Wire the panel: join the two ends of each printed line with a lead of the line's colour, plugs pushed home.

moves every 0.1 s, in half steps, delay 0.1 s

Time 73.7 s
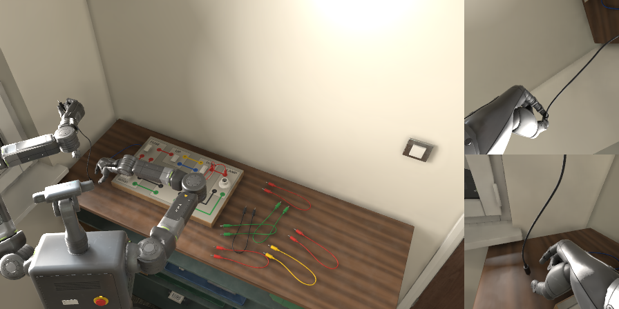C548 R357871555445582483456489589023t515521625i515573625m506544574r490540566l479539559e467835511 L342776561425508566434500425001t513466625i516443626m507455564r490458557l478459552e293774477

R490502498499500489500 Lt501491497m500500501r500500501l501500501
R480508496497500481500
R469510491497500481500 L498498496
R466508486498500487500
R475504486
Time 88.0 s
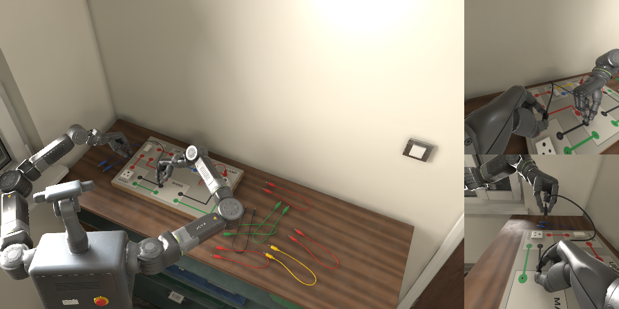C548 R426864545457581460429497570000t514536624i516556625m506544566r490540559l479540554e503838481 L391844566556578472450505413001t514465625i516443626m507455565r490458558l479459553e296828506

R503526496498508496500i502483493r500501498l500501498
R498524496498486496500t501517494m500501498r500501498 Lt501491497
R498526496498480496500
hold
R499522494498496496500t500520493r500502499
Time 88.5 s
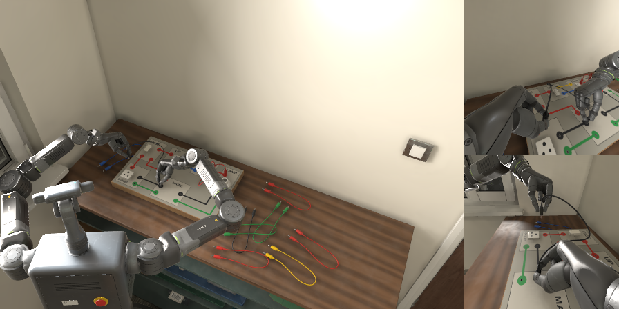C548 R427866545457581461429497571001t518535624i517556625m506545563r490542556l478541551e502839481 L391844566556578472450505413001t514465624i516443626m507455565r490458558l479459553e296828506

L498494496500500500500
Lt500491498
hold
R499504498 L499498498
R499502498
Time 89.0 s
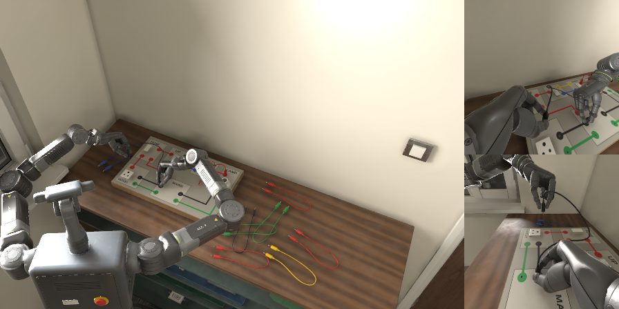C548 R427867545458581460429498570001t518535624i517557625m506545563r490543556l478541551e502839481 L391844566556578472450504413001t513465625i516443626m507455565r490458558l479459553e296828506

R497500499t499518494i502483493r499500500
R497500499t499511496i501491496m500499503r499499502l500500501
Rt498501499i500501499m500499507r500498506l500499503
Rt497496500i499506500r500498509l501498505
Rt497496500i499506500m500500504r500498507
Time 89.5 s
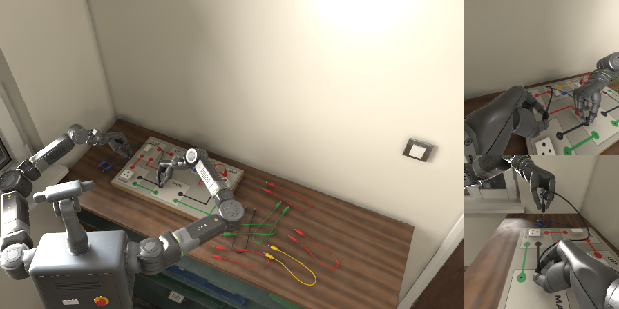C548 R427867545458581460429498570002t517534624i516558625m506543568r490542560l478541553e502839482 L391844566556578472450504413001t513465625i516443626m507455565r490458558l479459553e296828506

Rt497496500i499506500m500500502r500499505l500500502
Rt500498500i500502500m500500502r500500502l500500502
R498496496t501500500m500500502r500500501
R500492496t501501500m500500502
R500480496m500500502l500500502
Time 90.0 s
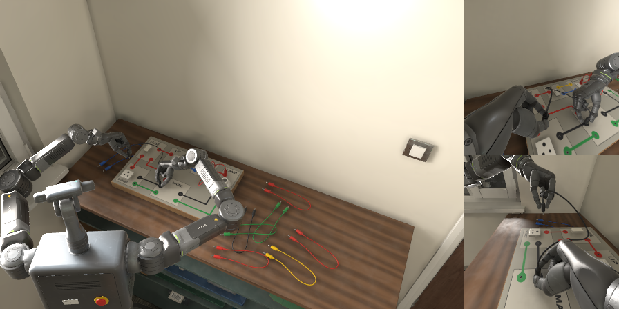C548 R427867545458581460429498570009t515530624i515564625m506544572r490540566l478540558e502839481 L391844566556578472450504413001t513465625i516443626m507455565r490458558l479459553e296828506

R499474494m500500502
R497478495
Rl501499501
hold
Rl501500500
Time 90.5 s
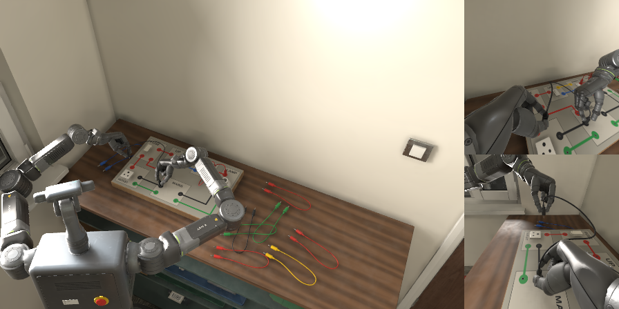C548 R427864545458581460429498570008t515531624i516564625m507543574r490540566l478539560e502838481 L391844566556578472450504413001t512465625i516443626m507455565r490458558l479459553e296828506

hold
hold
R497498499
R498498501t500502500i500499500
Rt500505500i500496500
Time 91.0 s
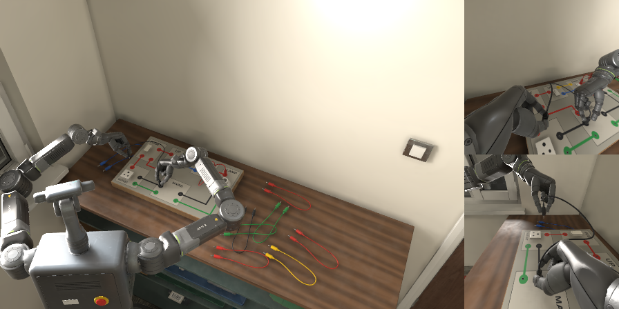C548 R427864545458581460429498570008t515531624i516563625m507543574r490540566l479539559e502838482 L391844566556578472450504413001t512465625i516443626m507455565r490458558l479459553e296828506

hold
Rt500504500i500496500
Rt500499500i501496500
Rt500501500i500499500
Rt501512497i502490497m500500499r500500498l500500499
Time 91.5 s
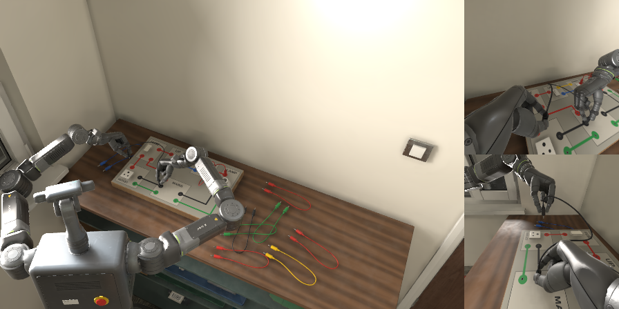C548 R427864545458581460429498570002t515534625i516559626m506544574r490540566l479539559e502838482 L391844566556578472450504413001t512465625i516443626m507455565r490458558l479459553e296828506

Rt501518494i502485494m500500497r500500497l500500497
Rt501514496i502488496r500500497
R498502496t500511497i501491497m500500497r500500497l501500497
R499506498500498500500t500507498i501495498m500500497r500500497
R499510498500488500500i501494498m500500497l500501498e491500513
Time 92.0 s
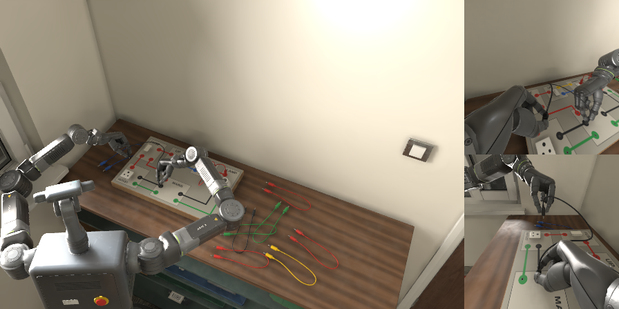C548 R427864545458581460429498570000t515536624i516557625m507544570r490540562l479539556e502839482 L391844566556578472450504413001t512465625i516443626m507455565r490458558l479459553e296828506

R497514499499482498500m500500497r500501498
R499520498499494498500t500508497m500500499
R500522496499516498500t500509497i501491498
R503524492499530498500t499511496i501490497
R501512493500530500500t500512496i502488496
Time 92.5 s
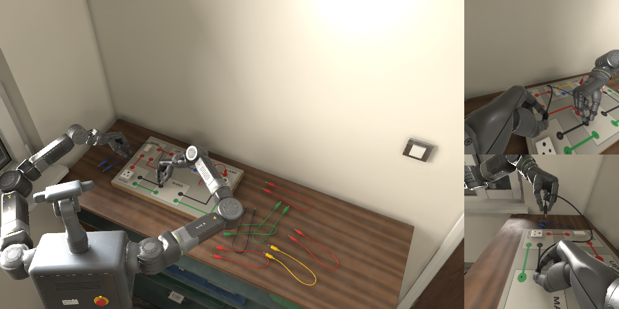C548 R427866545458581460429498570000t517536624i516559626m507544568r490541560l478540554e503839480 L391844566556578472450504413001t512465625i516443626m507455565r490458558l479459553e296828506

R497512495500508500500t500513496i502487496
R495512498499486498500t499514496i502486495
R495512498499480498500t499515495i502485494r500501500
hold
Rt499518494i502484494m500500499r500501499l500500499
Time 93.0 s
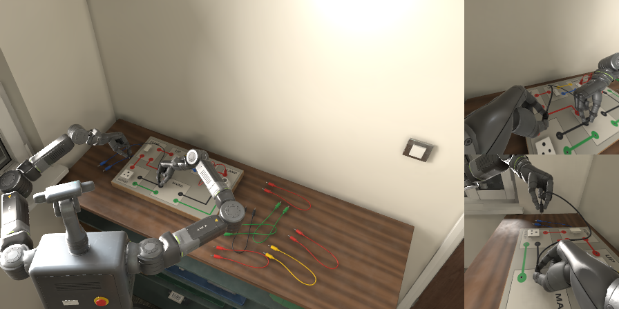C548 R427867545457581460429497571000t518536624i516558625m507544568r490541560l478540554e503839481 L391844566556578472450504413001t512465625i516443626m507455565r490458558l479459553e296828506

Rt499519493i503483493
R496510497
R496510497t499521492i503481492m500500498r500500499
R496508497t499522491i502480491l501501499
R498502496t499523491i503479491r500500499
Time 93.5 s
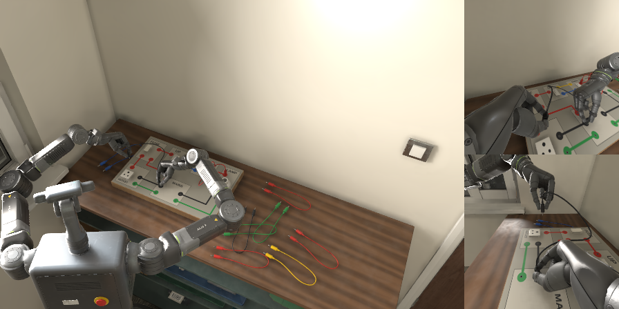C548 R427867545457581460429498570000t519536624i516557625m507544566r490542559l478540553e503839481 L391844566556578472450504413001t512465625i516443626m507455565r490458558l479459553e296828506

R498498496l500500499
Rt498515494i501486494m500500502r500500501l501500501
R494496496t497503498i491497498m500500506r500498503l501499504 Lt500491497
Rt499494500i491505500r500499507l500499503
Rt500494500i497505500m499500506
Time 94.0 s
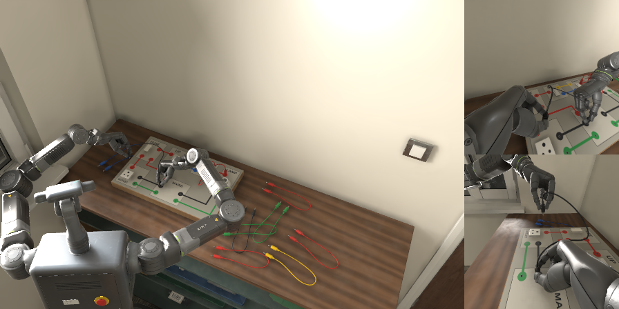C548 R427866545458581460429498570001t515535624i517559625m507544569r490541561l479540555e502839481 L391844566556578472450504413001t512465625i516443626m507455565r490458558l479459553e296828506

Rt500494501m500499503r500500504l500500502
R499496498t500497500m500500502l500500502
R498484496t500499500m500500501
R497476495t500501500l500500502
hold
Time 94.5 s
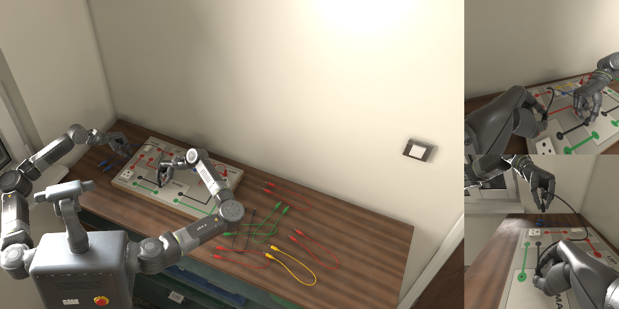C548 R427866545458581460429498570009t515530624i515563625m506543574r490540566l478540558e503839481 L391844566556578472450504413001t511465624i516443626m507455565r490458558l479459553e296828506

R496490497
Rl500499501
hold
R499498498 Lt503492498
hold
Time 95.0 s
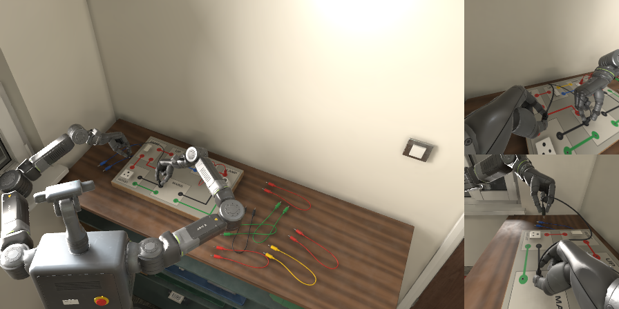C548 R427864545458581460429498570008t515530624i515564625m506543574r490540566l478539560e503838481 L391844566556578472450504413001t511465624i516443626m507455565r490458558l479459553e296828506

Rt500504500i500496500
Rt500505500
Rt500505500i501495500
Rt500504500i501495500
Rt500508498i501492498m500500499l501500499
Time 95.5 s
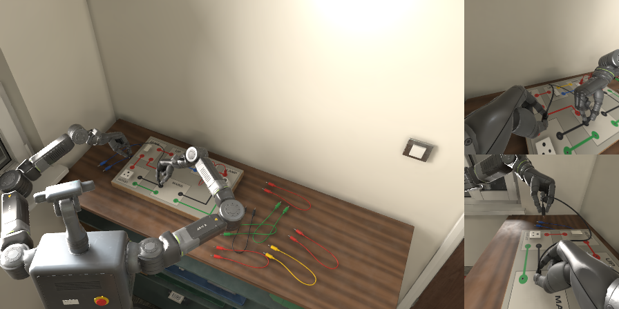C548 R427864545458581460429498570002t515535625i516560626m506543574r490540566l478539560e503838481 L391844566556578472450504413001t511465624i516443626m507455565r490458558l479459553e296828506

Rt502518493i503482493m500500497r500500497l501500497
Rt502524491i504477490
Rt502521492i504480492m500500497r500500497l501500497
Rt500514495i502486495m500500497r500500497l501500497
R497506499t500514495i500485494m500500497
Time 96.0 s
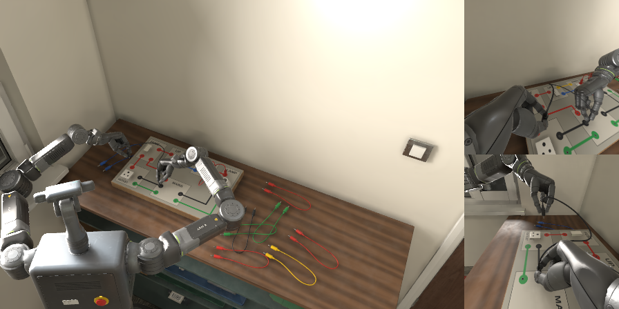C548 R427864545458581460429498570000t517540623i522555625m506544571r491540562l479539556e503838481 L391844566556578472450504413001t511465624i516443626m507455565r490458558l479459553e296828506

R497508499500496500500t500515494i497484493m500500497r500500497l500500498
R497514499500484500500t501517493i502482492m500500497r499500497l500501498
R497520499499484498500t501516494i503483493m500500497
R499524498499500498500t500514495i502484494m500500497r500501498l500501498e501502497
R500526496501522497500i499485494m500500497
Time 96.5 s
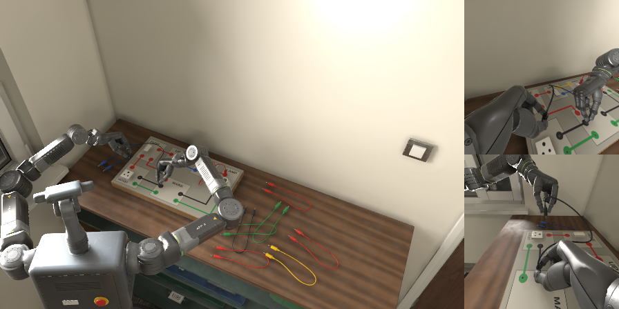C548 R427864545460581457424497565000t519540623i518556625m506544566r490540558l479540553e501839484 L391844566556578472450504413001t511465624i516443626m507455565r490458558l479459553e296828506

R504528494501532497500t498510497i501489496m500501498r500501499l500501499
R501530493499524498500t497505498i501494498m500501500r499502500l500501500
R500530496496498497500m500500502r499501501l500500501
R496526497496482497500t497506498m500500503r500500502l500500502
R495522498498482496500m500499503
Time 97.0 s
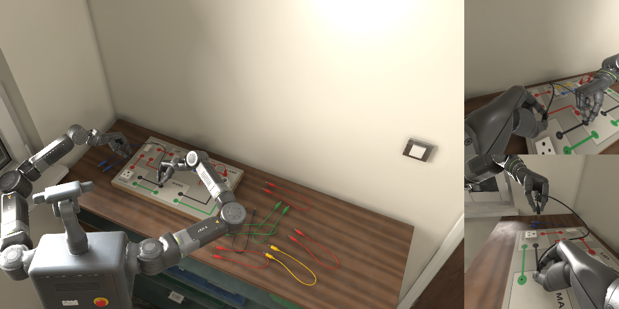C548 R427865545455581462433497574000t519537624i517555625m506544565r490542558l478541553e503839480 L391844566556578472450504413001t511465624i516443626m507455565r490458558l479459553e296828506

Rm500500503r500500502l501499502
Rr500500502
Rm500500502
Rl500500501
R499520494r500500501
R498510496
R499500498500500500500i500496499
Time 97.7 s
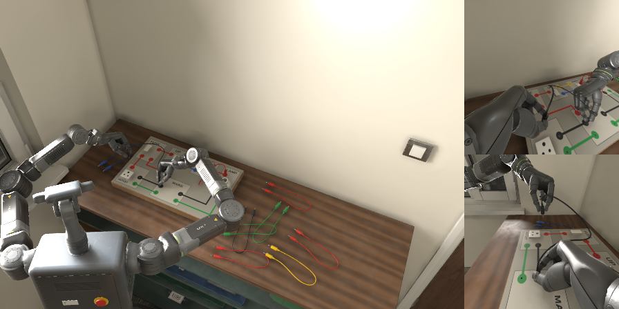C548 R427865545457581460429497570000t520537624i517554624m506544569r490541562l479540556e502839482 L391844566556578472450504413001t511465624i516443626m507455565r490458558l479459553e296828506

R499498498t496505499i500499500m500500501r500500501l500500501
Rt496499499i499504500m500500503r500500502l500500502
Rt496495500i498508501m500500505
Rt496494500i498508501m500499503r500500502l500500502
Rt497494501i499507501m500500502r500500502
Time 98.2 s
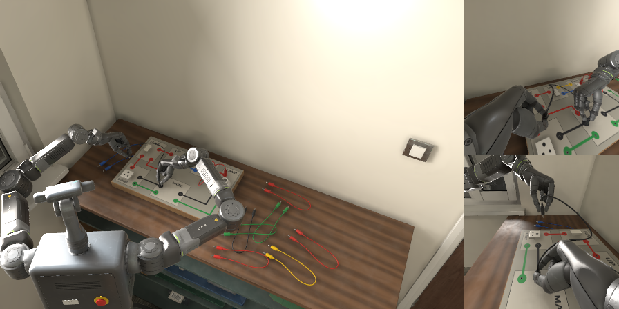C548 R427865545457581460429497570005t516532624i515561625m506543574r490541564l478540558e503839481 L391844566556578472450504413001t511465624i516443626m507455565r490458558l479459553e296828506

Ri500503500
Rt500499500i500501500r500499501l501500501
R499496498r500499501 L500500496
R504486503t500498500i499502500l500499501 L517508480496500500500
R509472509t500498500l500499501 L537522461492500502500
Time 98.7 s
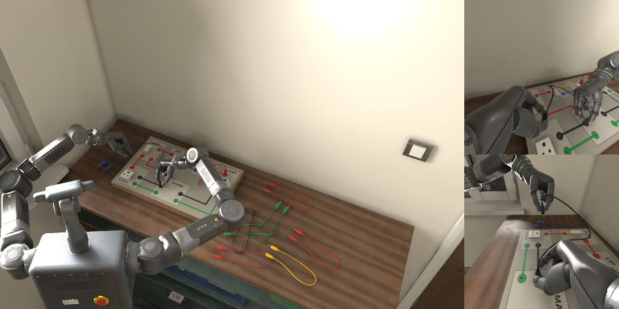C548 R427865545457581460429497571009t515529625i515564626m506544574r490540566l479540559e503839481 L392844565556578472451504413001t511465624i516443626m507455565r490458558l479459553e296828506

R513452513i500502500 L547544452487500502500
R515440512 L541564457487500502500
R515430508e494472510 L526574471489500501500t504492498
R515428499 L512568485494500501500
R526428489 L503546492
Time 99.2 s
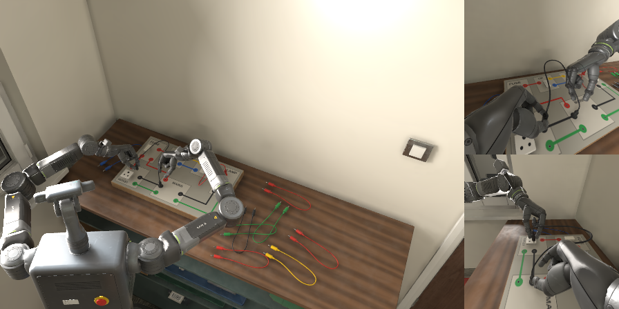C548 R431852548457581460429497571012t515528625i515565626m507544574r490540566l479539560e501834483 L400858557555576465450496413001t513465624i516443626m507455565r490458558l479459553e298834507

R538436481
R549450478
R549464478 Lt501491498
R535478485
hold
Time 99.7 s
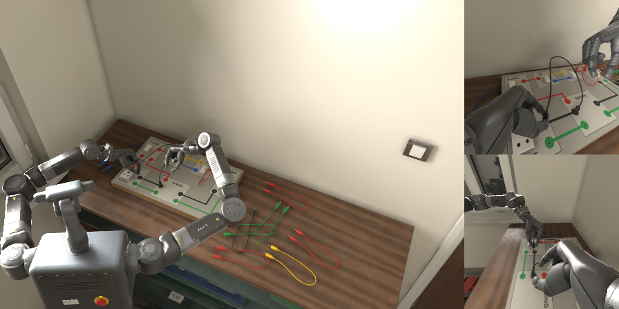C548 R441841544457581460429497571012t515528625i515565626m507544574r490540566l479539560e504831479 L400861556555576465451495413001t513465625i516443626m507455565r490458558l479459553e298835507

hold
R496498497
hold
hold
hold
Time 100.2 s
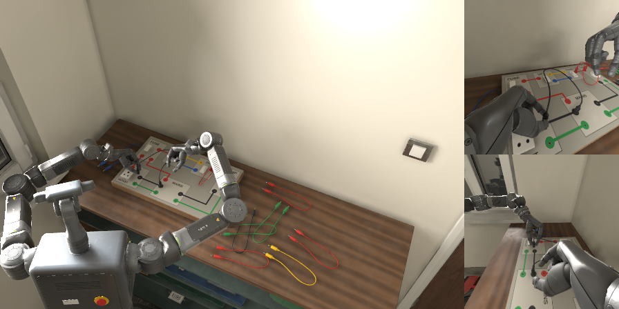C548 R442841544457581460429497570012t515528625i515565626m507544574r490540566l479539560e504831479 L400861556555576465451495413001t513465625i516443626m507455565r490458558l479459553e298835507

L501496497
hold
hold
L498498496
hold
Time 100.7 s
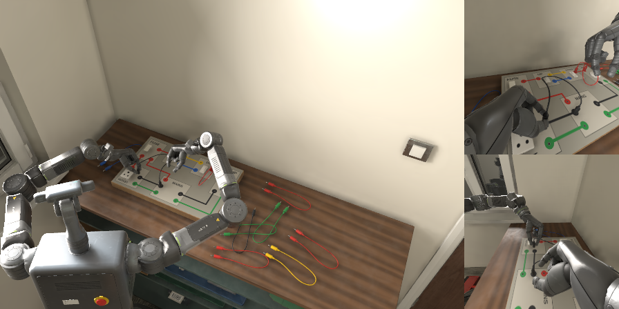C548 R442841544457581460429497570012t515528625i515565626m507544574r490540566l479539560e504831479 L401861556555576465451495413001t513465625i516443626m507455565r490458558l479459553e298835507

hold
Lt501491497
L497502499501500497500t501488496i503513495
L495510498506500495500t501485495i503515494m500500499r500500499l500500499e492506497
L495516498508500494500m500500498r500499498l500499499e488510495
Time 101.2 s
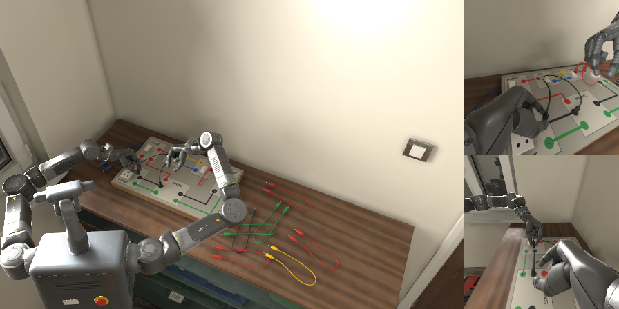C548 R442841544457581460429497570012t515528625i515565626m507544574r490540566l479539560e504831479 L400862556556576466451497413001t511465624i517444626m507455565r490458558l478459553e297836506

L495516498t503485495e491510496
L496512497t505485495l500499499e497512499
L499510498
L499508498
L499508498
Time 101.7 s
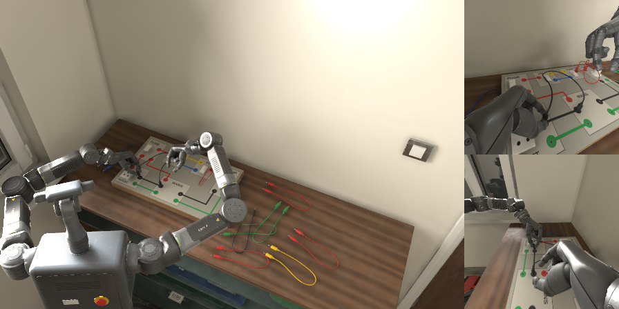C548 R442841544457581460429497570012t515528625i515565626m507544574r490540566l479539560e504831479 L400865557557575467451500413000t510464624i517444626m507455563r490457557l478458551e296838506

L498506496
Lt506484495i502515494m500500499
Lt506481494i502518493
Lt506478492i502520491
Lt507475491i503523490
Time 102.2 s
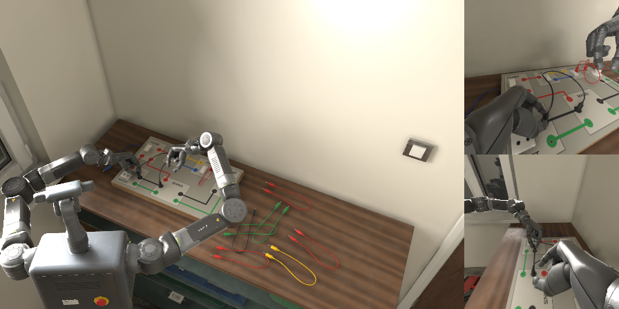C548 R442841544457581460429497570012t515528625i515565626m507544574r490540566l479539560e504831479 L400866557557575468451500413000t511464624i518444626m507455563r490457556l478458551e296838506

Lt507473489i503525488
Lt507472488i502527487r500500499
L498498496t508471487i505528486
L498492496t509471487
L498486496
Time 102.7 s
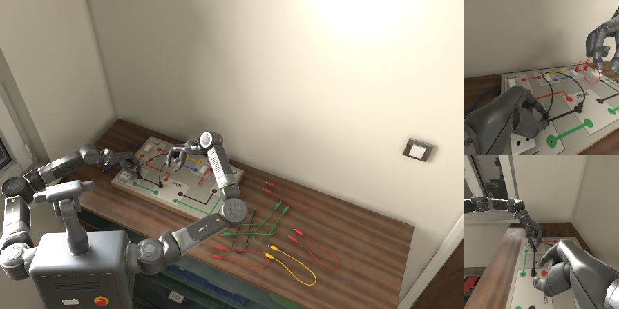C548 R442841544457581460429497571012t515528625i515565626m507544574r490540566l479539560e504831479 L400865557557575467451500413000t510464624i517444626m507455562r490457556l478458551e296838506

L499482498t509474490i504525489
L498480496t509483494i502517493
L499482498t509486496i502513495
hold
L499494498t504485495
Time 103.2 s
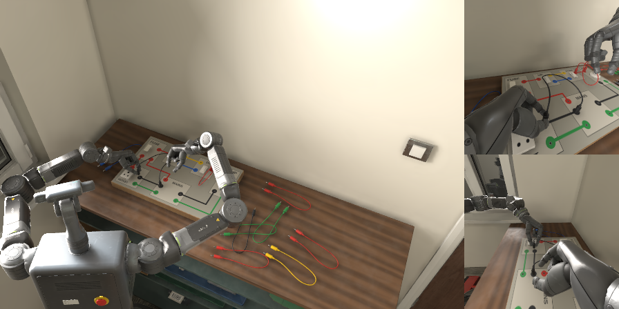C548 R442841543457581460429497570012t515528625i515565626m507544574r490540566l479539560e504831479 L400862557557575467450500413001t516465625i516443626m507455562r490457556l478458551e296836506

Lt501485495
hold
hold
hold
Lt500485495
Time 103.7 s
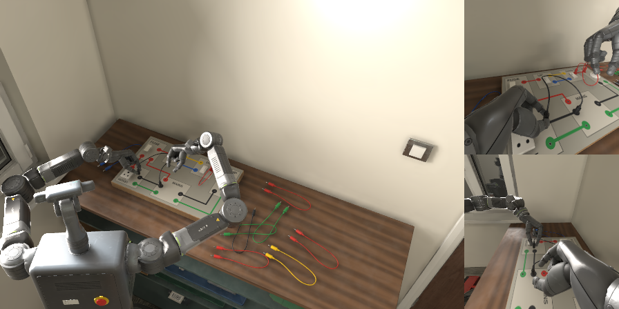C548 R442841544457581460429497570012t515528625i515565626m507544574r490540566l479539560e504831479 L400862556557575467450500413001t515465625i517443626m507455562r490457556l478458551e296836506

L496500497504500498500t500487496i501513496
L496504497510500497500t500488496i501512496
L495510498512500496500t500490497i501511496
L496510497510500497500t501490497
L496510497i502510497
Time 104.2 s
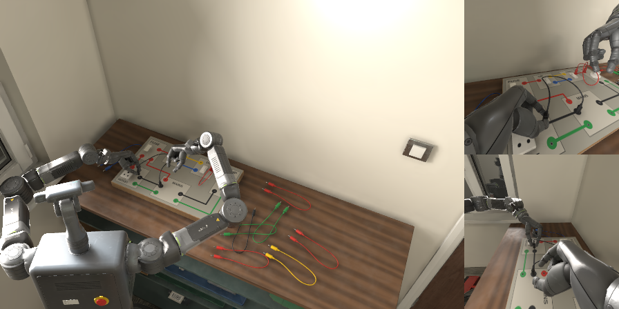C548 R442841544457581460429497570012t515528625i515565626m507544574r490540566l479539560e504831479 L400864557558576472451506413001t514465625i516443626m507455562r490457556l478458551e294838505

L498508496t501490497i502509497m500500501
L499508498t501491497r500500501l501501501
L499508498
L499506498i501509497m500500501
Lt500491498r500501501
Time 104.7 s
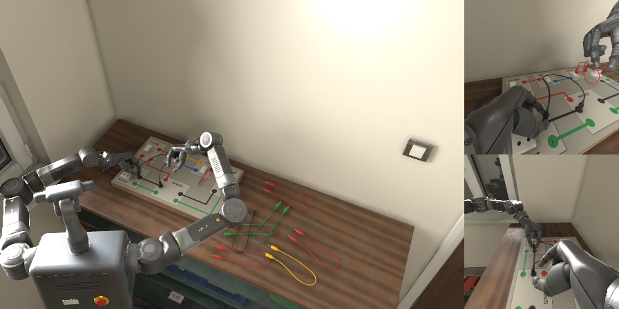C548 R442841543457581460429497570012t515528625i515565626m507544574r490540566l479539560e504831479 L400866557558576472451507413001t514465624i517443626m507455564r490457557l479459552e294839505

hold
Lm500500501
hold
L497500499500498500500t500489497i501510497
L496502497500486500500t500483494i502516494
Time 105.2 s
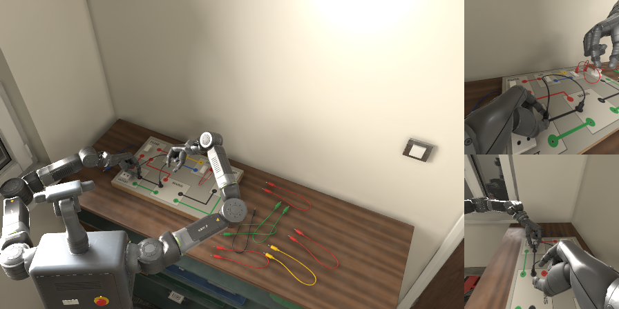C548 R442841544457581460429497570012t515528625i515565626m507544574r490540566l479539560e504831479 L400866557559576472451506413001t514465625i516443626m507455565r490458558l479459552e294839505

L496504496501474502500t502476490i504523490
L497506495503486501500t502473488i505527487m500500499r499499499e492478497
L499508498502512499500t503471487i506529485l500499499
L500508504500534500500m500500498
L501506506500542500500r500500499
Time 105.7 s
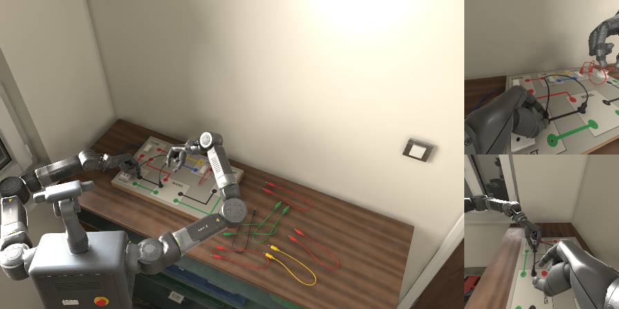C548 R442841543457581460429497570012t515528625i515565626m507544574r490540566l479539560e504831479 L399867557559577473451507413000t513464624i516444626m507455564r490457557l478458551e294838505

L502504504500544500500t503472487
L503504501500540500500
L502502499500528500500
hold
hold
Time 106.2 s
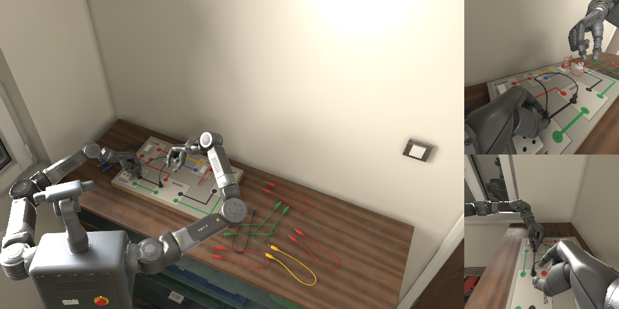C548 R442841544457581460429497570012t515528625i515565626m507544574r490540566l479539560e504831479 L400868557550576459430507429000t513464624i516444626m507455563r490457556l478458551e302844507

hold
L497500499
L497498499t501478491i504522490
L497496499t500492498i501508498
Lt500501500i500499500
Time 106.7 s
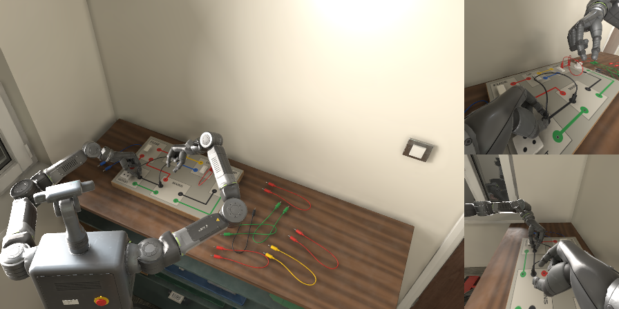C548 R442841544457581460429497570012t515528625i515565626m507544574r490540566l479539560e504831479 L400868557549576459430506429000t513464624i517443626m507455563r490457556l478458551e302844507

Li499499500
Lt501501499i500499499
Lt500502499i499498499
Lt500505500i499494500m500500502r500501501l500501501
Lt501504501i499495500r500502504l500500503
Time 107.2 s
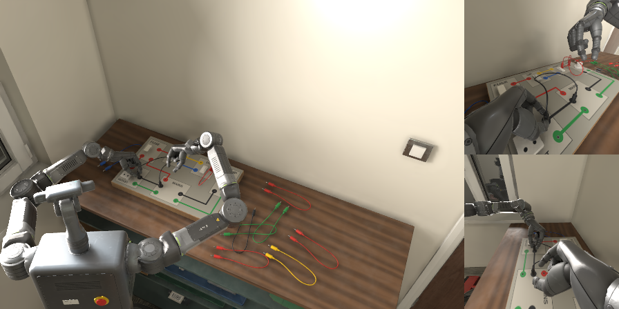C548 R442841544457581460429497570012t515528625i515565626m507544574r490540566l479539560e504831479 L400867557549577459430506429006t513468624i515440625m507455563r490457556l478458551e302844507

Lt502502501m499501507r500501503l500501504
Lm499501504r500501507l501503504
Lt501499500m500502505l501502505
Li500501500m500501504
L498496496r500500502
